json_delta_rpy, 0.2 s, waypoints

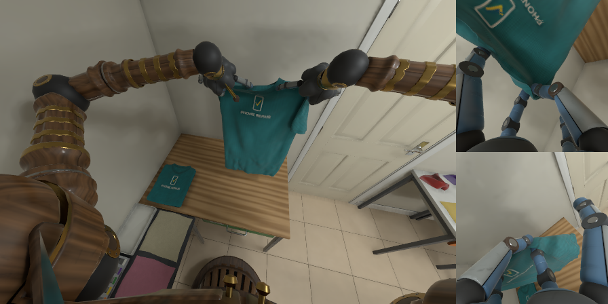R 784 -199 1556, 80 0 -60, -60 1 -80, 0, tips 0 -10 182, 115 0 177, 0 7 182, -116 0 177. L 789 154 1555, 80 0 -60, -60 1 -80, 0, tips 0 10 178, 116 0 177, 8 -8 180, -116 0 177. Base. Head 11 49. Camera 116 14 1876, 64 12 -76, 18 -98 0

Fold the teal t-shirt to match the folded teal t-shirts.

{"right": {"position": {"x": 25.9, "y": 0.5, "z": -6.1}, "rotation": {"roll": -0.2, "pitch": -1.5, "yaw": -0.5}, "thumb": {"thumb_x": 0.0, "thumb_y": 25.0, "thumb_z": -15.7}, "index": {"index_x": -0.3, "index_y": 0.0, "index_z": 0.1}, "middle": {"middle_x": 0.0, "middle_y": -34.3, "middle_z": -22.3}, "ring": {"ring_x": 0.1, "ring_y": 0.0, "ring_z": 0.0}}, "left": {"position": {"x": 26.9, "y": 0.8, "z": -6.0}, "rotation": {"roll": -0.2, "pitch": -1.5, "yaw": 0.0}, "thumb": {"thumb_x": 0.0, "thumb_y": -17.2, "thumb_z": -11.4}, "index": {"index_x": 0.4, "index_y": 0.0, "index_z": -0.8}, "middle": {"middle_x": -8.0, "middle_y": 29.3, "middle_z": -20.7}, "ring": {"ring_x": -0.2, "ring_y": 0.0, "ring_z": 0.0}}, "base": {"forward": 0.2, "left": 0.0, "turn_left": 0.0}}
